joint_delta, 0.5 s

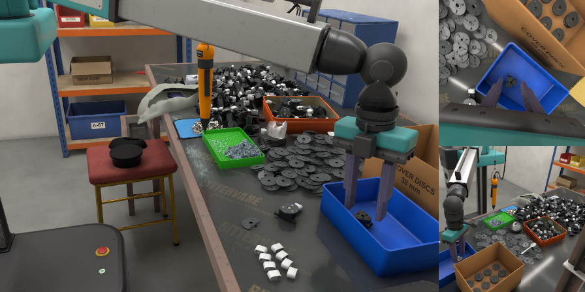R joints 39 80 367 0 -76 -69, 748 -563 793, 6 -5 -100, 50 -86 8, 49. Torso joints 690. Camera 319 -1057 1196, 24 87 -43, 97 -26 2

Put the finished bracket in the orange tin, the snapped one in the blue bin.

R512529441500426470509
